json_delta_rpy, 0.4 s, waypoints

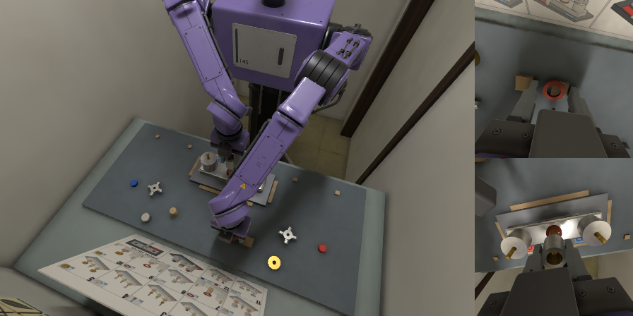R 444 23 140, 0 0 -100, 2 -100 0, 37. L 621 97 36, 0 0 -100, 3 -100 0, 52. Base. Camera 798 199 744, -50 -22 -83, -38 92 -2

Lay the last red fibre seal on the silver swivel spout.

{"right": {"position": {"x": -0.6, "y": -0.4, "z": -40.8}, "rotation": {"roll": -0.1, "pitch": 0.1, "yaw": -0.3}, "grip": 0.30}, "left": {"position": {"x": -0.3, "y": -0.2, "z": 0.0}, "rotation": {"roll": 0.0, "pitch": -0.1, "yaw": -0.6}}}
